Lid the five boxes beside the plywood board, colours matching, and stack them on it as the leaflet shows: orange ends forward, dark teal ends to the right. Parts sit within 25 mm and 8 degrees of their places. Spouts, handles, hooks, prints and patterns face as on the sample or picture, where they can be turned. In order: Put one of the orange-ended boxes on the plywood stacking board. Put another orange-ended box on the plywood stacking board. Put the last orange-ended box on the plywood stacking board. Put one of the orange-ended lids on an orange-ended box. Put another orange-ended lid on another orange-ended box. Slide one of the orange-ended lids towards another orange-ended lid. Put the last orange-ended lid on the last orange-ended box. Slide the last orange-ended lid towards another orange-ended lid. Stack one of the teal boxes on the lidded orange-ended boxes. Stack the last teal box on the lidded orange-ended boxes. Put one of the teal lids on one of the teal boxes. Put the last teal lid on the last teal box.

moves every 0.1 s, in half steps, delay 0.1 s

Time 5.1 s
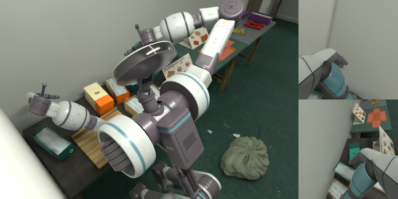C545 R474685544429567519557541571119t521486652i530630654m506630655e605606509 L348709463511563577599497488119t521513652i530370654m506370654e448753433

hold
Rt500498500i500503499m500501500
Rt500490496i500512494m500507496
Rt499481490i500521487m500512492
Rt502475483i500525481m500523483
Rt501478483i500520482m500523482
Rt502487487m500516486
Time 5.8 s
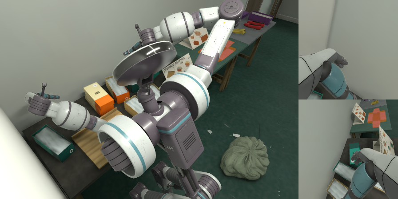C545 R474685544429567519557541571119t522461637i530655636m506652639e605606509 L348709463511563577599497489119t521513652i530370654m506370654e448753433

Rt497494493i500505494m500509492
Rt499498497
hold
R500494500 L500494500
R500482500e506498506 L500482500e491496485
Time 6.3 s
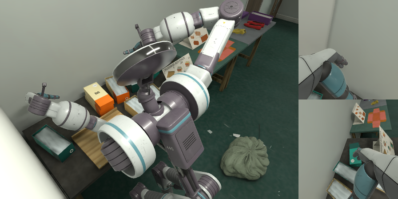C545 R474685544429567519557541571119t521456630i530660631m506660631e605606509 L348708463511563577599497489119t521513652i530370654m506370654e448753433

R501466498e509488508 L500464500e486486474
R501452498502500501500e508474505 L500450500502500501500e483474472
R501442498e507466500 L501440498e479468477
R500446500e506464499 L501446498e486466481
R500452500e503462499 L498450499e488462485
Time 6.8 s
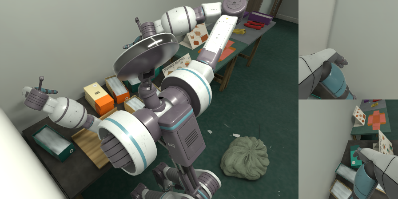C545 R474672544428567520557540572119t521455630i530660631m506661631e607600509 L348695463510563577599498489119t521513652i530370654m506370654e443746427

R499458502e501460498 L499458502e495464485
R499458502e501458498 L500458500e495464485
R500458500e501458498 L500460500e498464484
R501458498e500456500 L500458500e498462484
R500458500e498454499 L500458500e499462480
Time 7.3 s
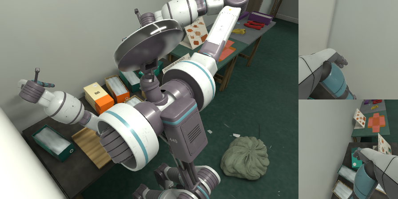C545 R474661544428567520557540572119t521455630i530660631m506661631e607589509 L348684464510563577599497489119t521513652i530370654m506370654e442737424

R499466502e496452499 L500466500e502466475
R497478501e492456504 L500480500e507474471
R497496501498500499500 L500498500498500499500e505492474
R500504500 L500506500e500502486
hold
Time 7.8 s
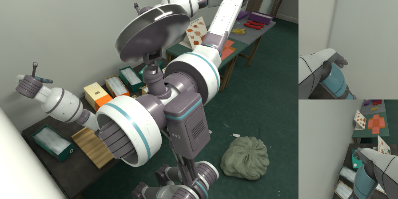C545 R474657544429568519557541571119t521455630i530660630m506661631e605581510 L348681463511564576599497489119t521513652i530370654m506370654e443732417

hold
hold
hold
B493495500
B483487500
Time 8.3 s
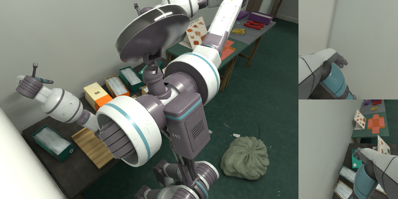C545 R474657544429568519557540571119t521455630i530660630m506661631e607581510 L348681463511563577599497489119t521513652i530370654m506370654e444732418

B472478500
B464473499
B460471499
B463472499
B471478500
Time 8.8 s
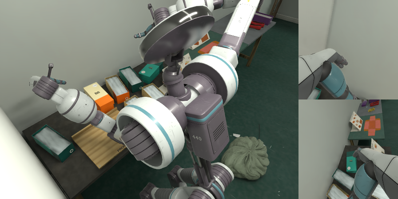C545 R498656542428567519557541571119t521455630i530660630m506661631e629581507 L372679461511563577599497488119t521514652i530370654m506370654e465732415

B483487500
hold
hold
hold
R497500501
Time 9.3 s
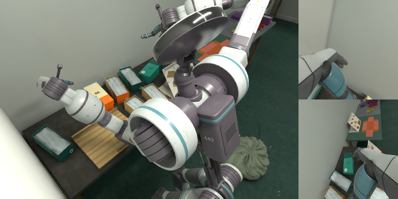C545 R501657542429567519557541571119t521455630i530660630m506661631e634581507 L375681461511563577599497489119t521514652i530370654m506370654e471732415

hold
hold
hold
hold
hold
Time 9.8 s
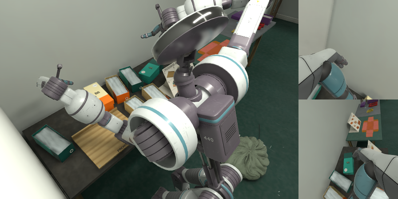C545 R502656542429567519557541571119t521455630i530660630m506661631e634581506 L376680461511563577599497489119t521514652i530370654m506370654e471732415

hold
R504518486486502503500t500501501i500499501m500499501 L504492498499502504500e493506488
R506536468468504505500t500505504i500496505m500495505 L507486497501504510500e486514474
R504552450453506510500t500508508i500492508m500492508 L508482495501506513500e481518466
R500554438444506513500t500511510i500490510m500489510 L510478495502508516500e479520462
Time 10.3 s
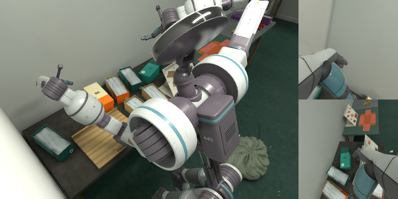C545 R503663535426567508557556560119t521459634i530656635m506656636e636587509 L377678460509564576599502486119t521514652i530370654m506370654e468734411

R497548428436508518500t500511508i500488509m500489509 L513472492501510520500e472522451
R492536425434508521500t500511508i500488509m500489509 L515470491502512523500e466526439
R487522425436508525500t500508505i500488508m500489508 L515466488502512525500e459524430
R483510427436508528500i500489507m500488507 L516466487502512525500e457524424
R482494433436508532500t500503502i500494504m500494504 L518462488503512528500e454520420
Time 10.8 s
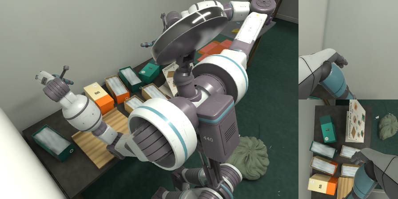C545 R500670515414547482545588514119t521474645i530638648m506639650e645610514 L380670458503565576595523477119t521514652i530370654m506370654e459740395

R480482439438510533500t500502501i500495503m500495503 L519462486503512528500e454516417
R481472449441512535500t500504502i500496502m500497502 L519464486503512528500e455512415
R481462459443514537500t500507504i500497502 L520462484502510530500e454506413
R484454470442518538500t500501500i500496502m500497501 L520466484502510530500e454504410
R485448483442520538500t500511503i500491503m500494501 L520466484502510530500e457500412
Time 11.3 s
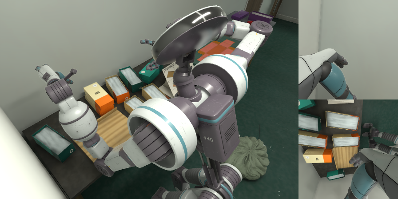C545 R494661503402507479515591462119t521480649i530633652m506633653e654643513 L385661454493564577583547469119t521514652i530370654m506370654e447743372

R489448498444520538500t500502501i500500499m501500500 L520466484502510530500e468498431
R491446511444522538500t500503501i500499500m500499500 L518464483502508530500
R495450523444526535500t500498500i500505498m500503499 L520468484500508529500
R497452534445528533500m500502500 L520468484500508529500
R498460547443530532500 L519468482502508530500
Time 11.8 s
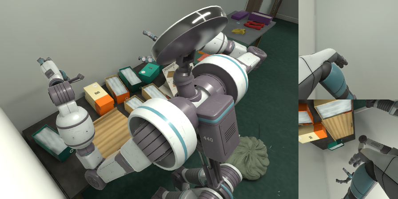C545 R492646508404472506477560424119t521484650i530631652m506632653e656676505 L389652450481560578565567463119t521514652i530370654m506370654e440742359

R497470555443530529500i500501500 L519470482502506530500
R496484564442530527500 L519472482501506532500
R494496570442532522500 L518472483499504531500
R492516571439532517500 L519472482499504531500
R486532569437530512500 L519472482501504532500
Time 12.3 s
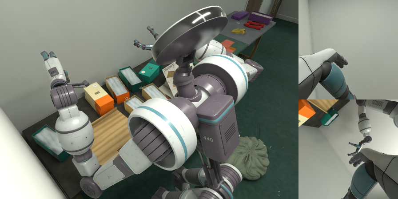C545 R491643526418468548447509416119t521483650i530632652m506633653e655689499 L394644445469553579542582461119t521514652i530370654m506370654e437741349

R478554562436528506500 L519474482501504532500
R470568552436524499500 L519476482500504529500
R464586534436518492500 L519478482500504529500
R461596520439514487500 L518478480500504529500
R464606500445510481500e477442542 L516480482500502529500
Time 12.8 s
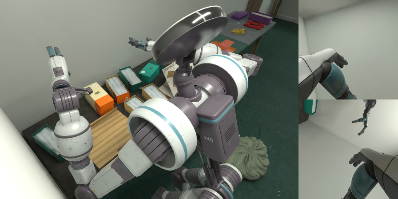C545 R484663538430504571432467435119t521483650i530632652m506633653e653677507 L398637440458543580517590460119t521514652i530370654m506370654e435740338

R471610486450506477500e473460535 L515482481500502529500
R478614471453500474500e476468530 L518482480500502529500
R485612461455498470500e476476525 L516480479501502532500
R496612455460494466500e481474521 L513484480501502532500e502490446
R502470508512500508500e505498496 L498498499500500500500
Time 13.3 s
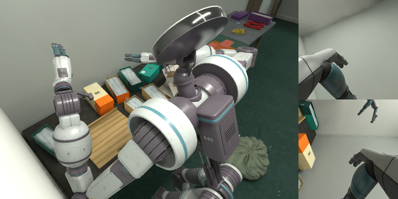C545 R479695530437548561422461451119t521483650i530632652m506633653e647672514 L401633437451535580501592460119t521514652i530370654m506370654e434738330

Re515504488
hold
hold
R497498501500500500500
L492506502503500499500
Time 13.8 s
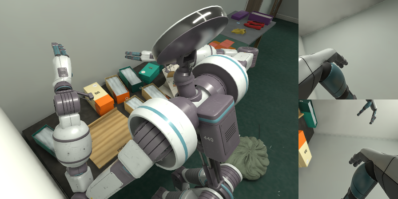C545 R479684534434534567425460447119t521483650i530632652m506633653e649672513 L401633437451535580500592460119t521514652i530370654m506370654e434738330

L477516514512498500500
L458532528522494503500
L441554535536488507500
L433574530543482511500
L439590505542476516500e640566506
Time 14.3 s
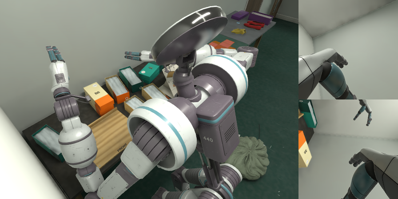C545 R479684534434534567425460447119t521483650i530632652m506633653e648672513 L390642443444515582498598481119t521514652i530370654m506370654e453751335

L451596480541470522500
L473604454537466524500
L495602439530466527500
L505568453518476519500
L505528482
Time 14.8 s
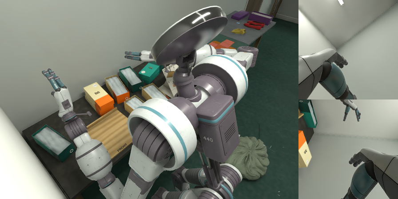C545 R479684534434534567425460447119t521483650i530632652m506633653e648672513 L383664432426480565480598507119t521514652i530370654m506370654e479758323

hold
hold
hold
hold
R485500516506506499500e481524507 L520532465506488513500
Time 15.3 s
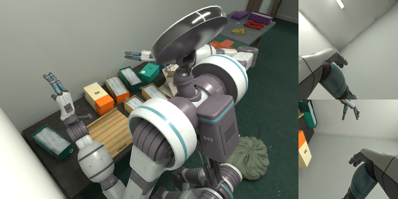C545 R479684534434534567425460447119t521483650i530632652m506633653e649672513 L383664432426480564480598507119t521514652i530370654m506370654e480758324

R468502539509514497500 L540562435511478524500
R456506550510520492500e438550526 L549570429510478525500
R449506553510522488500e426558526 L548548438507482522500
R448514543509522482500e416568522 L547544442506484520500
R460530500500514471500e423540526 L559546436505484522500
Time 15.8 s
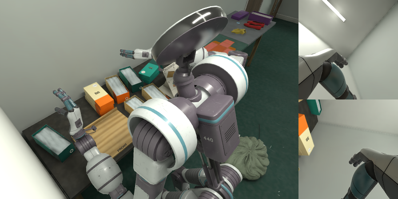C545 R469685546448533579415471457119t521483650i530632652m506633653e633685518 L394677416422461549460591509119t521514652i530370654m506370654e496758310

R480550451489504459500e440504530 L573550426504484527500e565482433
R514558421479496460500e479472522 L584546419504484527500e570476429
R541564415474490466500 L589542419504486527500
R560574427471488471500 L590540421502488525500
R567578441470488476500 L592536422501488524500
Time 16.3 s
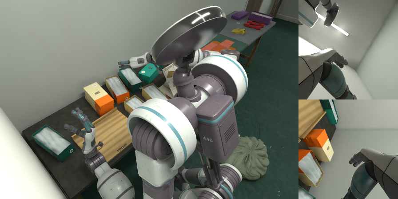C545 R473702529460559570411491456119t521483650i530632652m506633653e629680522 L415688395427443537440580505119t521514652i530370654m506370654e515751292

R573584454469488478500 L589536422501490524500
R576588464469488478500 L589534419504490524500
R579590475469490478500 L589532419504492524500e564456449
R579592485469492478500 L589530419502492523500e563452448
R580594498469492478500 L587530418503494521500
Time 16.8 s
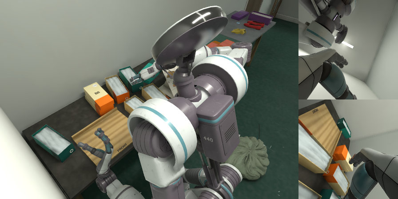C545 R493725519468581549414497449119t521483650i530632652m506633653e643665518 L439696374436429531426567499119t521514652i530370654m506370654e533740278

R578594508471492479500 L585530417503494521500
R574588518473494480500 L583526421503494521500e553448459
R570582522477496480500 L575524425502496518500e536446452
R557566523482498484500 L561520437503498514500e522454459
R543550519484498487500 L543514452503498509500e507464464
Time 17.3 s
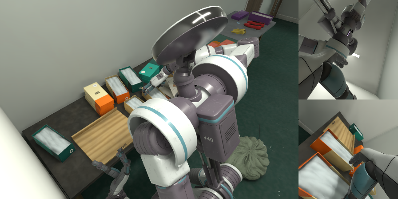C545 R512748522481594528417499445119t521483650i530632652m506633653e649659516 L459703355446420528417555497119t521514652i530370654m506370654e545726266

R523526513 L524506475503498507500e495480478
L508502491
hold
hold
R497516498499500497500
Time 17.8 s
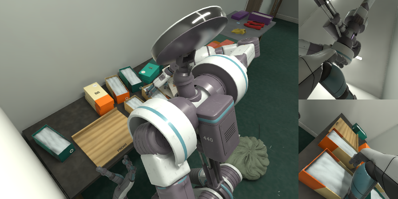C545 R515751523483596524417500444119t521483650i530632652m506633653e649659516 L462703351448419527415553497119t521514652i530370654m506370654e545724263

R495534497
R495544497
R500540500
R501528498
R500516500
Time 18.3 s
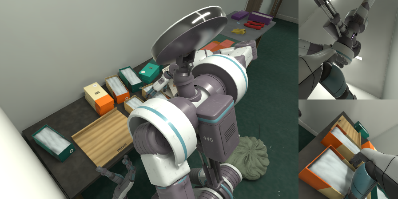C545 R514760522484596524417500444119t521483650i530632652m506633653e647665516 L462703351448419527415553497119t521514652i530370654m506370654e545724263

hold
R500502500
hold
hold
Rt502510503i500492502m500491501
Rt503517504m500489501
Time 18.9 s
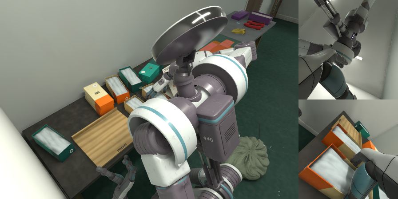C545 R514761522484596524417500444119t522485650i530631653m506632653e646665516 L463703351448419527415553497119t521514652i530370654m506370654e545724263

Rt503517504i500492502m500489501
Rt502517503i500494501m500490500
Rt502517502i500495501
Rt502518502i500495501m499494500
Rt503518501i501492501m499491500
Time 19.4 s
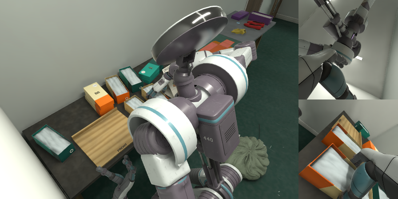C545 R514761522484596524417501444100t524502655i530623654m506621654e646665516 L462703351448419527415553497119t521514652i530370654m506370654e545724263

Rt503519501m499490500
Rt502518501i501491502
Rm499490500
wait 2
R500482500
R498462499
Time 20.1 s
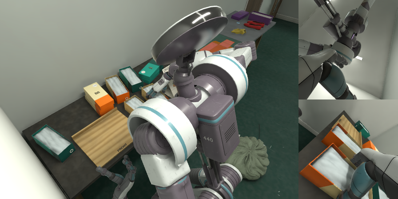C545 R514761522485596524417501444099t526503655i530622654m505621654e646665516 L462703351448419527415553497119t521514652i530370654m506370654e545724263

R493438496
R490426489
R487428487
R488442485500498500500
R491468492
